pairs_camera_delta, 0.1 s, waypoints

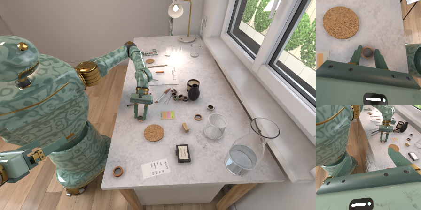R -337 116 455, 27 -29 92, 93 -16 -33, 110. L -93 61 786, -10 98 15, -97 -13 19, 37. Camera 611, -5 -71 -70

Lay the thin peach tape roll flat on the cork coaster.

R: position x=+0 y=+0 z=+0 rotation rx=+0.0 ry=+0.0 rz=+0.0 | L: position x=+10 y=-10 z=-30 rotation rx=+0.1 ry=-0.2 rz=+0.3 grip=-6
